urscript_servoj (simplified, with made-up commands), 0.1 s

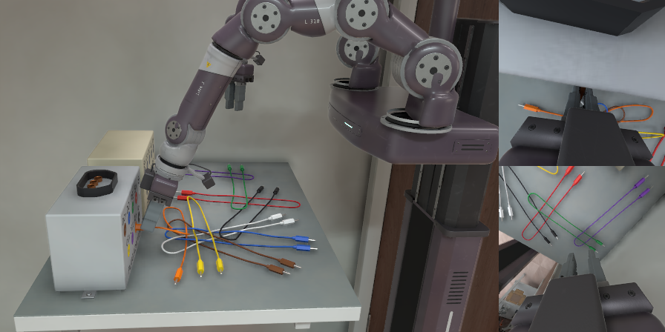R joints 23 19 18 115 6 27 -74, 372 -312 235, 3 4 -100, 72 -70 0, 25. L joints -11 56 27 70 -31 8 42, 580 103 66, 36 0 -93, 0 -100 0, 12. Torso joints 861. Base. Camera 465 989 524, -10 -93 -34, -99 10 4
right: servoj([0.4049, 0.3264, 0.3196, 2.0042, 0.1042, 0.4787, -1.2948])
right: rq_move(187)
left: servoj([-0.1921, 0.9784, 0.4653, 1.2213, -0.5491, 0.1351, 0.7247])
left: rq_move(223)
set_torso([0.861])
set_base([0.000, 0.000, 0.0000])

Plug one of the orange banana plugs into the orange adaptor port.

right: servoj([0.4030, 0.3310, 0.3187, 1.9993, 0.1025, 0.4809, -1.2913])
left: servoj([-0.1899, 0.9924, 0.4606, 1.1861, -0.5619, 0.1346, 0.7335])
left: rq_move(255)
